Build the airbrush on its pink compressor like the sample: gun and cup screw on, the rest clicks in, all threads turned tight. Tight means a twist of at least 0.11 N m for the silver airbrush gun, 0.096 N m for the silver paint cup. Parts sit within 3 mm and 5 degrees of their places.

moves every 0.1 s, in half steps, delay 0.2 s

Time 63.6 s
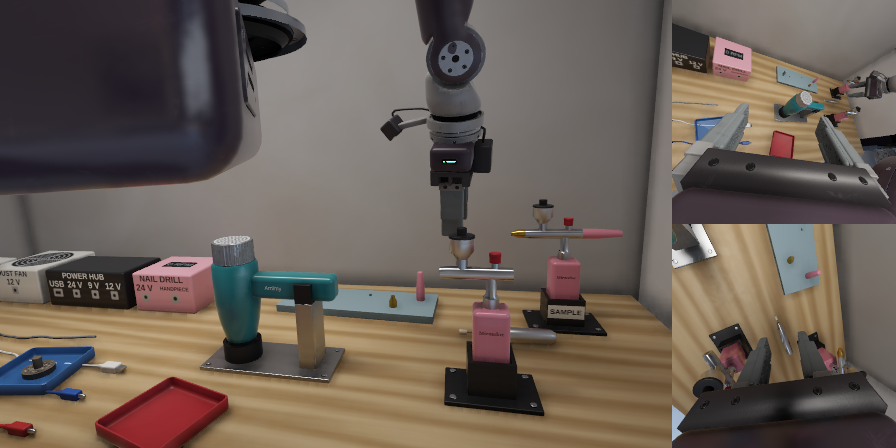C511 R539534399511595529532469589039e511417357 L400494375557558558582465455094e373393327

R453554564482444447500
R447550559484436448500
R446548555488434454500
R453550549491448467500
R464550544494466479500
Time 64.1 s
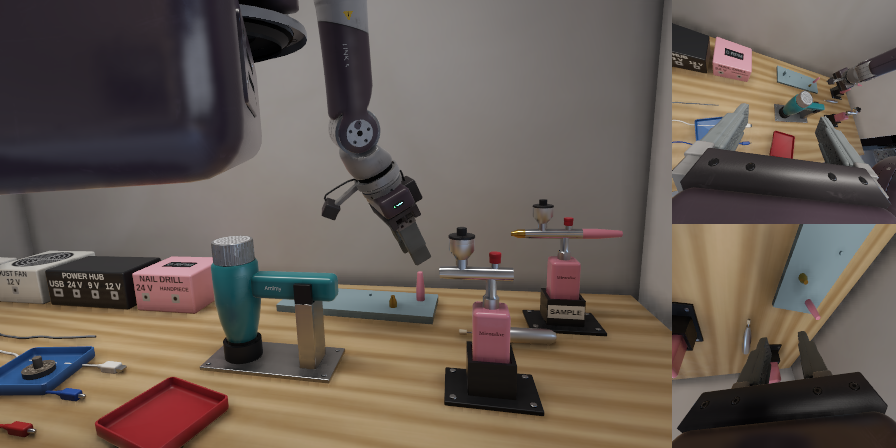C511 R526550420546584528464489593039e492438384 L400494376557559558582465456094e373393327

R476548535497482488500
R484542525499492496500
R493524512
hold
hold
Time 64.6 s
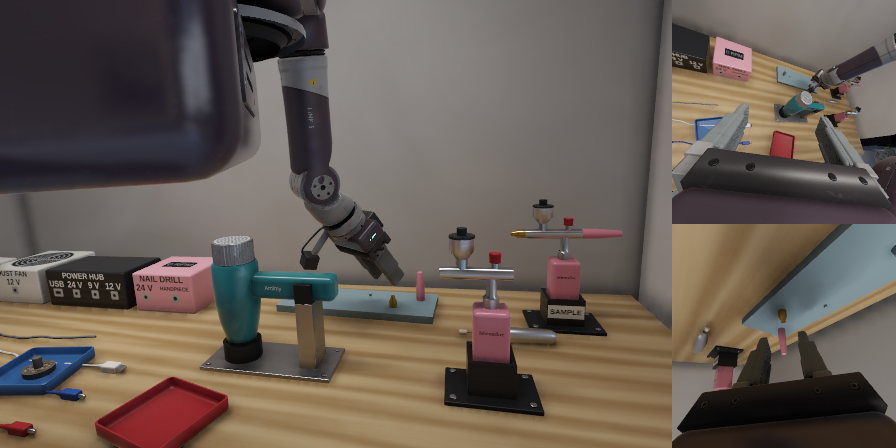C511 R518563430551578536442501582039e486452389 L400494375557559558582465455094e373393327

hold
hold
hold
R509518502500502500495
R516536506500502500492
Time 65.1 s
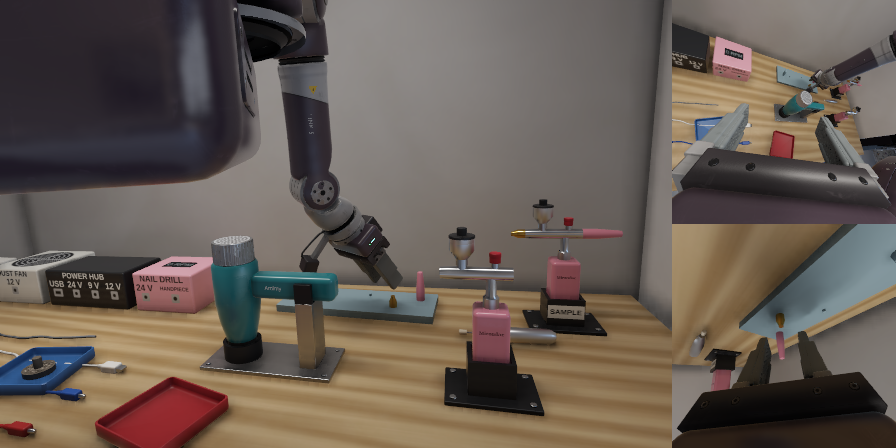C511 R518563430550579536442500582039e486452389 L400494375557558558582465455094e373393327

R519542508
R517536508
R509524504
R504512501
R502504499
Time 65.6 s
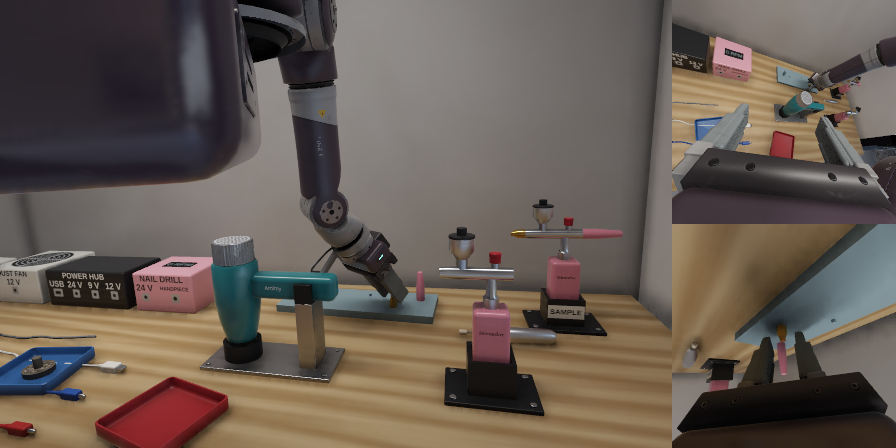C511 R522572433551579535443500582031e489462390 L400494375557559558582465455094e373393327

hold
hold
R499500498500500500469
hold
hold
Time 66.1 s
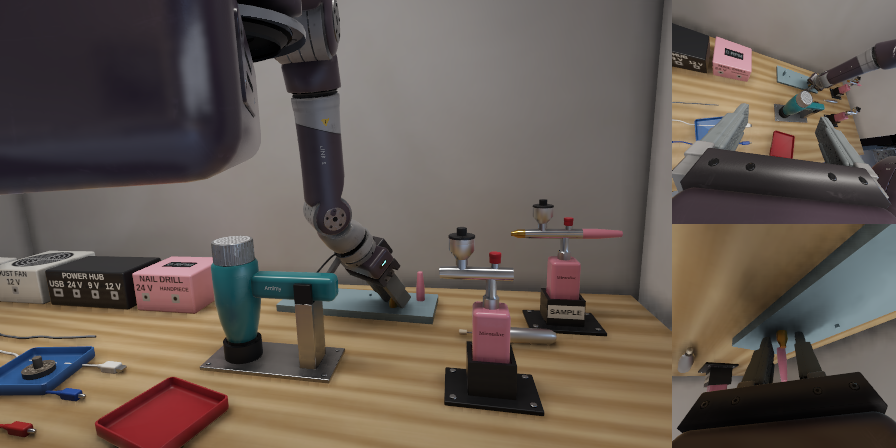C511 R523574433551579535443500582023e489463390 L400494375557558558582465455094e373393327

hold
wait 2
R499472496
R498444494498498499500
R500424484485488491500
R501414471471474483500
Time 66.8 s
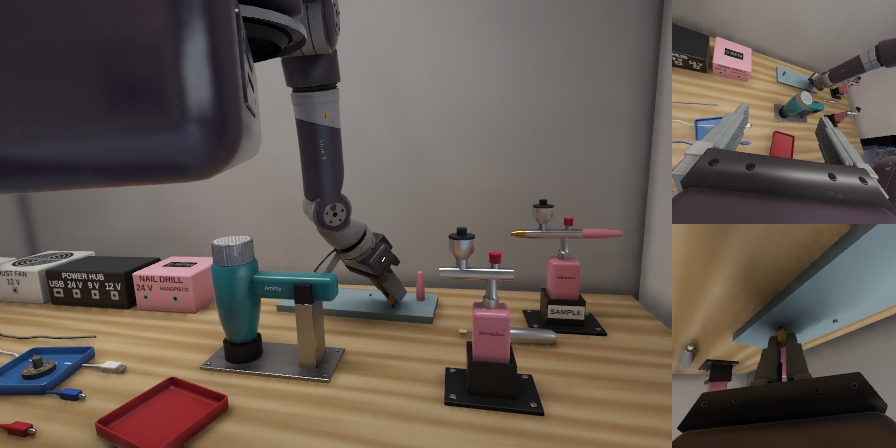C511 R522568433551579535442501582012e489457390 L400494375557559558582465455094e373393327

R502424458459462476500
R501442450449454470500
R503450448444450467500
R503452448442450468500
R503456448440450468500
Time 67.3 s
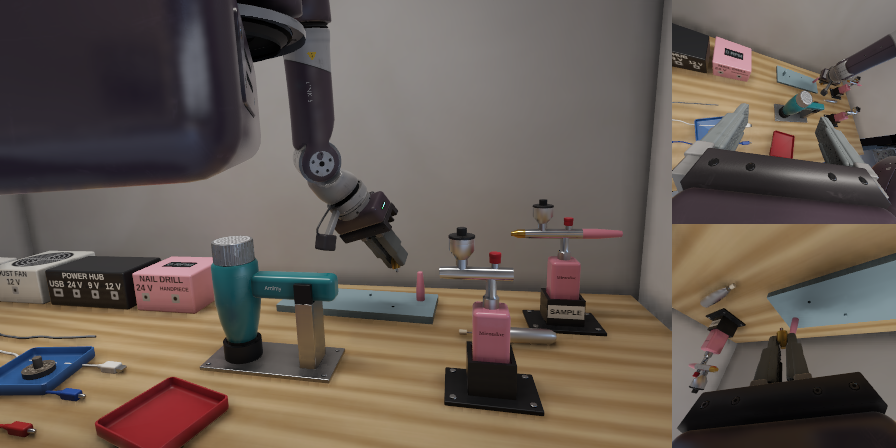C511 R522550422557578524423542547012e487438390 L400494375557558558582465455094e373393327

R502460446441450470500
R503468441439450472500
R503474439437450473500
R503482439434452476500
R501490440433454480500
